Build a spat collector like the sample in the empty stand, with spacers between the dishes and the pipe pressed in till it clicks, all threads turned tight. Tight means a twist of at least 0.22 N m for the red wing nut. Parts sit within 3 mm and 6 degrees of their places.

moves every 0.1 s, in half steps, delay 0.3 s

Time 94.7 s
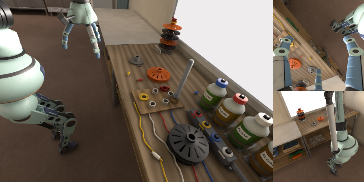C542 R462559381500600501434499575142t500418647i571541647m429541647e389459407

hold
B501499499
B503495498
B506490496
B509485494
B512480492
B515476491
B517473490
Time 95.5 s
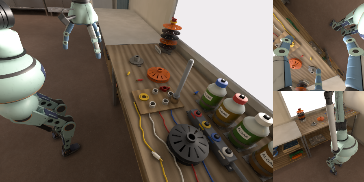C542 R465558379500600501435500576142t500418647i571541647m429541647e394459406

B518470488
B519467486
B521465486
B522464486
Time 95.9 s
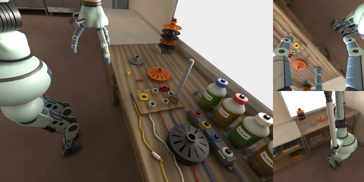C542 R476558372500600501437499578142t500418647i571541647m429541647e407459400

B522463486
B522464485
B521465486
B520466486
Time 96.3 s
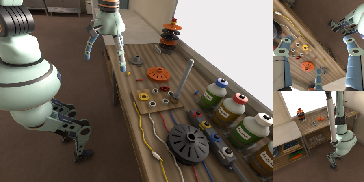C542 R492559361500600501440499580142t500418647i571541647m429541647e424459393

B519468487
B518470488
B516473490
B514478491
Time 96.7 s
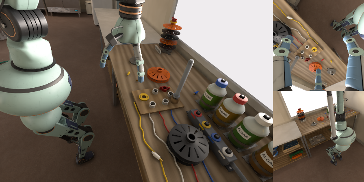C542 R507559350500600501444499583142t500418647i571541647m429541647e440459384

B511482493
B508487495
B505492497
B502496498
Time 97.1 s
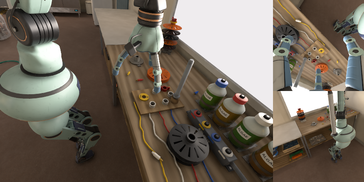C542 R518559341500600501446499584142t500418647i571541647m429541647e451459379

hold
hold
hold
hold
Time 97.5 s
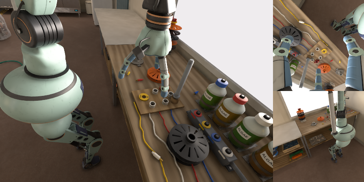C542 R521559339500600501447499585142t500418647i571541647m429541647e453459377

hold
hold
R513496510500502500500t500503500i497498500m503498500
R527490523500506500500t500512500i490494500m510494500
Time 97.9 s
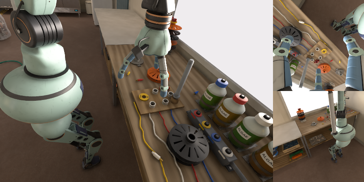C542 R520559339500600501447499585142t500418647i571541647m429541647e453459377

R543482538500508500500i490494500m510494500
R560476550500512500500t500510499i491495499m509495499
R574472563500514500500t500507499i491495499m509495499
R584472570500516500500t500505500i490495500m510495500
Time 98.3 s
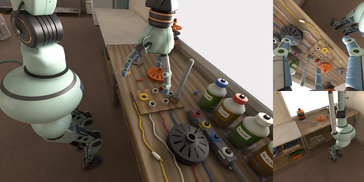C542 R524557342500600500450500586131t500426647i564537647m436537647e455459378

R587480575502516499500t500505500i489494500m511494500
R591488577502516499500t500506500i489494500m511494500
R591494577500516497500t500508500i490494500m510494500
R589500576500514497500t500509500i490494500m510494500
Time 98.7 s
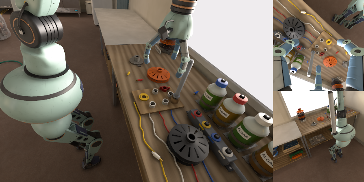C542 R541551356499600500460500591108t500435646i552530647m448530647e464464380

R578504569502510499500t500509500i490494500m510494500
R565510554502506499500t500509500i490494500m510494500
R545516537t500508500i490494500m510494500
R524520519t500512500i496497500m504497500
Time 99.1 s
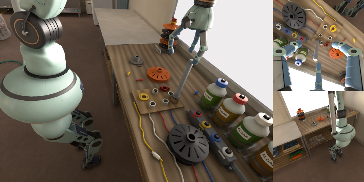C542 R561550373500600500470500595082t500445646i540523647m460523647e478473383

R509512508t500512500i496497500m504497500
R501504502t500512500i498499500m502499500
Rt500503499i492496498m508496498
Rt500515495i478487491m522487491
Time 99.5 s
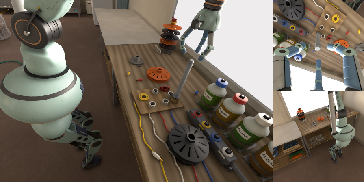C542 R569553380500600500472500596060t500457647i531518647m469518647e484478384

R500502500t500503500i497499500m503499500
R502516499i502501502m498501502
R503532500t500499502
R503548500t500502501
